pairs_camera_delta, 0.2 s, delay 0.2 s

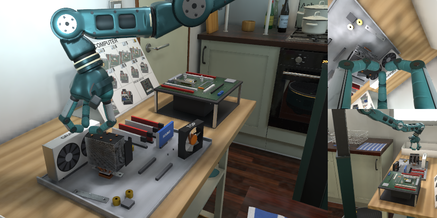R -188 52 688, -24 89 40, -94 -30 12, 15, tips 0 -17 136, 13 8 136, -13 8 136. Base. Camera 488, 0 -91 -41

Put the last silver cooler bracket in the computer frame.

position x=-3 y=+3 z=-6 rotation rx=+2.6 ry=-14.7 rz=-4.2 grip=+1 thumb thumb_x=+0 thumb_y=+0 thumb_z=+0 index index_x=+0 index_y=+0 index_z=+0 middle middle_x=+0 middle_y=+0 middle_z=+0 | base forward=+0 left=+0 turn_left=+0.0
